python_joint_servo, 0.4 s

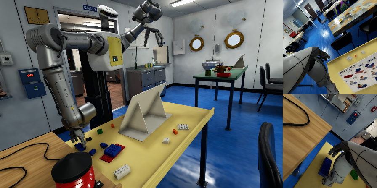R joints 37 90 -116 95 -65 45 9, 115 -538 39, -3 1 -100, -93 36 3, 79, tips 11 3 134, 26 99 135, 7 98 135, -11 43 71. L joints 121 44 -81 114 -87 78 -95, 433 -42 542, -9 5 -99, -97 21 10, 104, tips 9 10 133, 25 -112 135, 6 -113 135, -11 -113 131. Torso joints 821. Base. Camera 683 -1054 477, -32 91 -27, 95 31 -8
right.servo_j([0.638, 1.568, -2.024, 1.661, -1.131, 0.789, 0.158])
right.gripper.move(0.079)
right.move_thumb(0.011, 0.003, 0.134)
right.move_index(0.026, 0.099, 0.135)
right.move_middle(0.007, 0.098, 0.135)
right.move_ring(-0.011, 0.043, 0.071)
left.servo_j([2.120, 0.768, -1.413, 1.997, -1.518, 1.369, -1.650])
left.gripper.move(0.104)
left.move_thumb(0.009, 0.010, 0.133)
left.move_index(0.025, -0.112, 0.135)
left.move_middle(0.006, -0.113, 0.135)
left.move_ring(-0.011, -0.113, 0.131)
torso.move(0.821)
base.move(0.000, 0.000, 0.000)

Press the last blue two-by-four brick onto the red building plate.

right.servo_j([0.615, 1.531, -2.019, 1.624, -1.116, 0.772, 0.147])
right.move_thumb(0.010, 0.003, 0.134)
right.move_index(0.026, 0.098, 0.135)
right.move_middle(0.007, 0.099, 0.135)
